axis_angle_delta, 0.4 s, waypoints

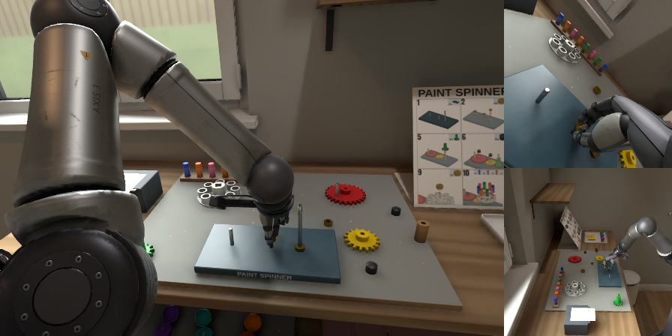R 313 -406 59, 3 4 -100, 85 -52 0, 13, tips 13 24 105, 20 50 105, 6 49 105, -8 35 48. Base. Camera -146 -245 435, 87 -25 -43, -30 -95 -6

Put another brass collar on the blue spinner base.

position: -0.1 0.0 -1.9; gripper: 0.0; thumb: 0.1 0.9 -0.3; index: -0.1 -0.5 -0.1; middle: 0.0 -0.4 -0.2; ring: 0.0 -0.1 0.1
